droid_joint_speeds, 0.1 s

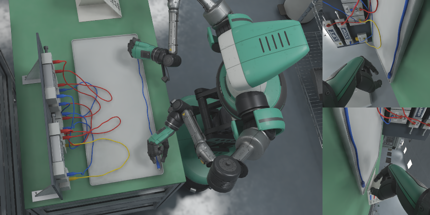R joints 142 44 -131 137 50 -108 65, 455 -277 51, 4 -85 -53, 100 3 4, 8, tips 15 30 124, 15 64 125, 7 43 74, -10 40 66, -21 39 60. L joints 137 36 -124 133 56 -113 68, 455 237 55, 3 85 -53, -100 1 -4, 8, tips 15 -30 124, 15 -63 126, 6 -44 74, -10 -40 66, -21 -39 59. Torso joints 158. Base. Camera 720 570 1592, -19 -33 -93, -97 20 13

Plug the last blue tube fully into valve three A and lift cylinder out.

[-0.05, 0.02, -0.08, 0.08, -0.14, 0.04, 0.05, 0.91, 0.000, 0.000, 0.000, 0.000, 0.000, 0.000, 0.000, 0.000, 0.000, 0.000, 0.000, 0.000, 0.000, 0.000, 0.000, -0.02, 0.05, -0.11, 0.15, -0.22, 0.12, -0.01, 0.91, 0.000, 0.000, 0.000, 0.000, 0.000, 0.000, 0.000, 0.000, 0.000, 0.000, 0.000, 0.000, 0.000, 0.000, 0.000, 0.000, 0.000, 0.000, 0.00]
